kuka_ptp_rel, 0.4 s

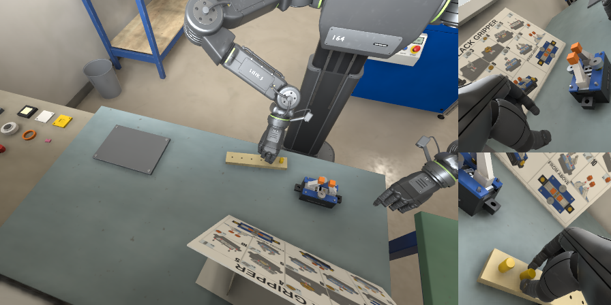R joints 89 47 -126 127 25 -68 109, 439 -163 34, 0 0 -100, 100 -8 0, 5, tips 12 26 104, 13 51 106, 6 36 62, -8 34 55, -18 33 50. L joints 107 47 -137 109 30 -9 69, 526 131 102, 13 -18 -97, -69 69 -22, 13, tips 12 -21 105, 13 -58 106, 5 -36 62, -9 -34 56, -18 -33 50. Torso joints 771. Base. Camera 855 -166 677, -52 -18 -84, -30 95 -1

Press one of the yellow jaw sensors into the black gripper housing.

R: GRIP(0.3)
R: SET_thumb({thumb_x 1.0, thumb_y 4.1, thumb_z -1.7})
R: SET_index({index_x 1.4, index_y -6.8, index_z -2.3})
L: GRIP(13.1)
